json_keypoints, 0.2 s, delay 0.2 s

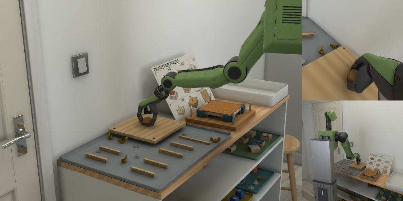R 632 -201 50, 0 0 -100, 99 -11 0, 25, tips 15 27 124, 24 68 125, 6 66 125, -10 40 63. Base. Camera -29 1543 766, 33 -89 -31, -94 -34 -2
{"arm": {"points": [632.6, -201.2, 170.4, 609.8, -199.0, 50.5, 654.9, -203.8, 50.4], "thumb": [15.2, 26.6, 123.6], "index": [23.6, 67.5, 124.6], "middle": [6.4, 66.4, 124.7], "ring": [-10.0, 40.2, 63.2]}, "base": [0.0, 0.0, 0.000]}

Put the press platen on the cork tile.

{"arm": {"points": [632.4, -201.3, 175.4, 617.7, -200.0, 55.5, 647.0, -203.2, 55.4], "thumb": [16.1, 41.0, 120.0], "index": [22.6, 58.8, 123.1], "middle": [5.6, 58.5, 122.7], "ring": [-10.0, 41.2, 58.3]}}
